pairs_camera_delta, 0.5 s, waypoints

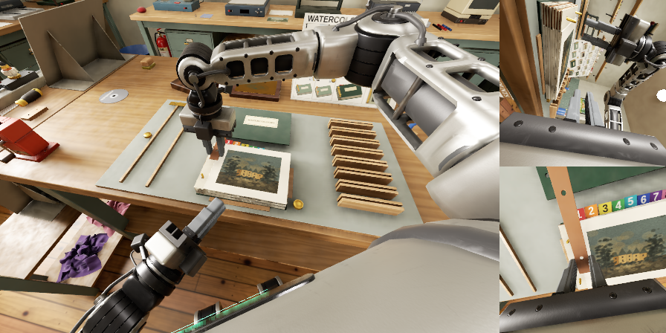R -91 -43 473, -1 62 79, 98 15 -11, 23. L -64 81 353, 59 -66 48, -7 -62 -78, 10. Base. Head -20 52. Camera 435, 0 -62 -79

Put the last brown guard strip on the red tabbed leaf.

R: position x=-1 y=+6 z=+6 rotation rx=+0.0 ry=+0.0 rz=-0.2 grip=-22 | L: position x=+0 y=+0 z=+0 rotation rx=+0.2 ry=+0.0 rz=+0.0
